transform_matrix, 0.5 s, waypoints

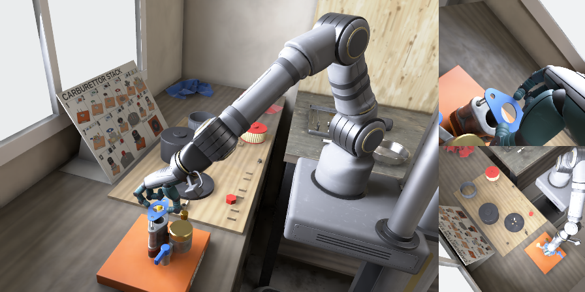R 442 314 974, 0 0 -100, 100 2 0, 24, tips 13 14 91, 13 63 91, 6 38 54. Base. Camera 209 779 1430, 21 -84 -49, -95 -29 9
matrix: -0.023 1.000 -0.001 0.442 1.000 0.023 -0.003 0.314 -0.003 -0.001 -1.000 0.974; gripper: 0.024; thumb: 0.013 0.014 0.091; index: 0.013 0.063 0.091; middle: 0.006 0.038 0.054
base: 0.000 0.000 0.000

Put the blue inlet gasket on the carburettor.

matrix: -0.023 1.000 0.001 0.441 1.000 0.023 0.005 0.315 0.005 0.001 -1.000 0.962; gripper: 0.018; thumb: 0.013 0.018 0.090; index: 0.014 0.060 0.091
base: 0.000 0.000 0.001
